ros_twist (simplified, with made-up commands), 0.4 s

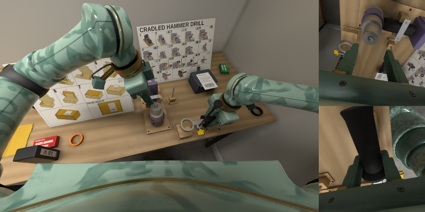R 318 -219 90, -3 13 -99, -98 -22 0, 34. L 346 34 240, 5 -26 -97, 98 21 0, 47. Base. Camera 116 -1 551, 51 -1 -86, -1 -100 0

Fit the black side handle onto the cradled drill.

right_twist: {linear: {x: 0.062, y: 0.057, z: 0.190}, angular: {x: 0.00, y: 0.00, z: 0.00}}
right_gripper: {position: 0.024}
left_twist: {linear: {x: 0.000, y: 0.000, z: 0.000}, angular: {x: 0.00, y: 0.00, z: 0.00}}
left_gripper: {position: 0.047}
cmd_vel: {linear: {x: 0.000, y: 0.000}, angular: {z: 0.000}}
